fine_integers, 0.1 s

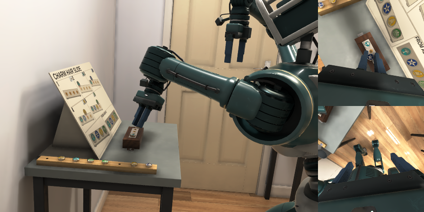R 270 -101 1127, 0 0 -100, 0 -100 0, 110. L 522 124 871, 6 53 -85, 99 -12 0, 18. Base. Camera -107 899 1178, 56 -80 -23, -81 -58 7
27026,-10065,112703,-31414,-2,4,11000,52240,12395,87124,-20282,-18017,-5816,1830,0,0,0

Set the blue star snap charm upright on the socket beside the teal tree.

27025,-10064,112705,-31414,-2,3,11000,52330,12996,87024,-20285,-18012,-5818,0,17,-3,-3
